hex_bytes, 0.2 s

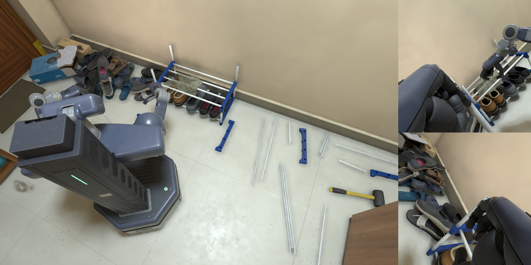R -360 1212 962, -17 94 30, -44 -34 83, 18, tips 17 23 107, 17 70 108, 6 43 74, -10 41 66, -21 39 60. L -666 1010 777, 42 88 22, -69 47 -55, 0, tips 21 -44 80, 16 -56 127, 6 -44 75, -10 -40 67, -22 -38 60. Base. Camera 1586, -5 88 48, 100 5 0

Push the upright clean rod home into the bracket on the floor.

800800800800800800CE18008008008008008008008008008008008008008008007FF7657B8800800800FFF80080080080E8117F7800800800800800800800800800800800800
